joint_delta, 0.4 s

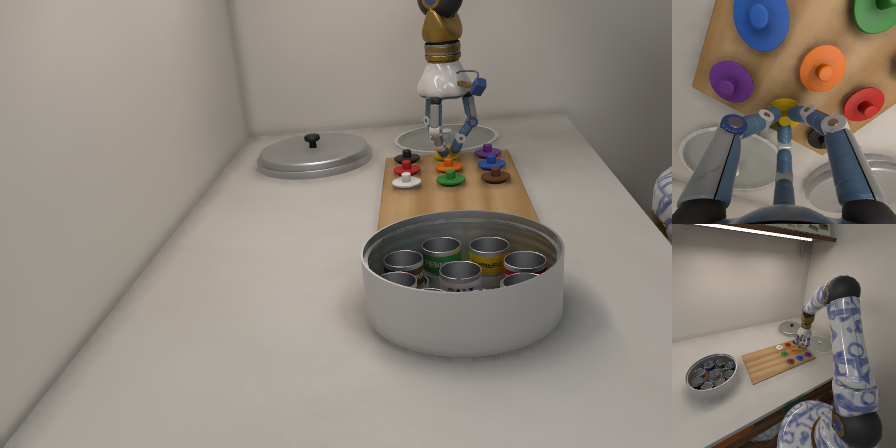R joints 17 34 -9 94 6 52 -34, 514 -198 33, 0 -1 -100, 100 10 0, 12, tips 0 -13 147, 12 7 147, -13 8 147. Torso joints 459. Base. Camera 547 1025 388, 13 -92 -37, -99 -10 -10

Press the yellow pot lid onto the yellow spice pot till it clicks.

R490477499501496521512488t500514492i485491490m517489489 B500500500
